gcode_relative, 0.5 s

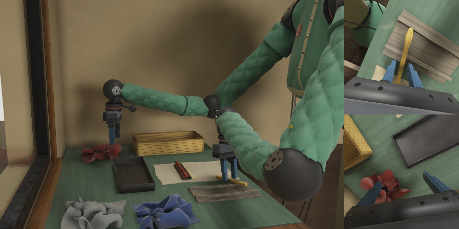R 854 -198 112, 0 0 -100, 0 100 0, 110. L 398 30 33, -6 13 -99, 87 49 1, 31. Base. Camera 600 1159 467, 1 -98 -18, -100 -1 1

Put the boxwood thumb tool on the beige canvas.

T2 G91 G1 X-0.3 Y0.4 Z-8.0 A0.3 B0.6 C-0.4 S26.9
